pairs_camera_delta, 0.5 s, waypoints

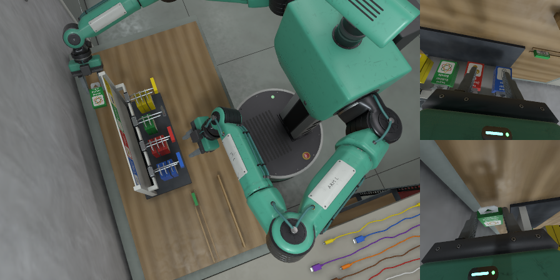R -445 -200 1176, 12 77 63, 96 -25 13, 51. L -71 20 1046, -57 39 72, 34 91 -22, 56. Base. Camera 2051, 1 -24 -97

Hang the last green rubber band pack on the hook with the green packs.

R: position x=+117 y=-82 z=-14 rotation rx=+3.3 ry=-33.2 rz=-9.5 grip=-4 | L: position x=+41 y=+152 z=+30 rotation rx=+0.1 ry=+1.0 rz=-0.6 | base forward=+0 left=+0 turn_left=+0.0
